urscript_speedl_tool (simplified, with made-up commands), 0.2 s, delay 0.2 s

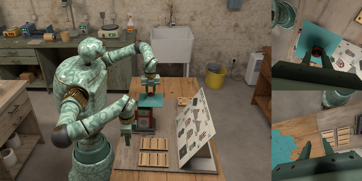R -68 777 792, 0 100 0, 9 0 100, 39. L 60 754 1161, 0 100 0, 100 0 8, 31. Base. Camera 1839, -2 53 85, 100 4 0

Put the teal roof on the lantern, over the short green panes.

right: speedl(in_tool([0.000, 0.000, 0.000, 0.00, 0.00, 0.00]), a=5)
right: rq_move(164)
left: speedl(in_tool([-0.021, -0.069, 0.028, 0.00, 0.00, 0.00]), a=5)
left: rq_move(253)
set_base([0.000, 0.000, 0.00])
